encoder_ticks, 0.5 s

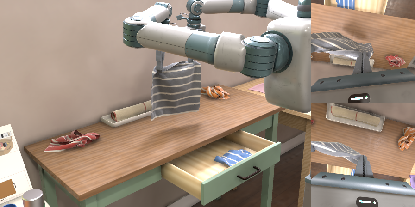R joints 102 22 -94 86 94 -88 60, 690 -86 1191, 13 0 -99, 5 -100 1, 2. L joints 99 25 -89 87 91 -92 -103, 692 115 1191, 13 0 -99, -27 96 -3, 2. Torso joints 839. Base. Camera -589 1182 1622, 73 -59 -34, -64 -77 -4
3210,2300,975,3023,3120,1047,2735,2,3170,2338,1040,3035,3081,1001,879,2,839,0,0,2048

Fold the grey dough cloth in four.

3226,2357,981,3252,3176,1040,2941,3,3178,2400,1046,3265,3146,982,1094,3,838,0,0,2048
